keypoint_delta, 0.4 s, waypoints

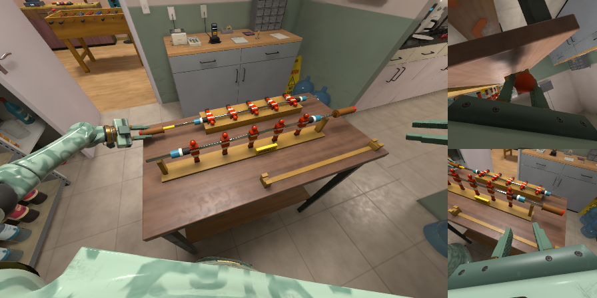R 558 300 318, -52 51 69, 65 -29 70, 42. L -343 471 487, 72 44 53, -27 -52 81, 31. Base. Head 7 50. Camera 521, 0 77 64, 100 0 0

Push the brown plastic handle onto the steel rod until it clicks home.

R500499500501501500501501499 L508498505507513482496492512 B500500500 E501500
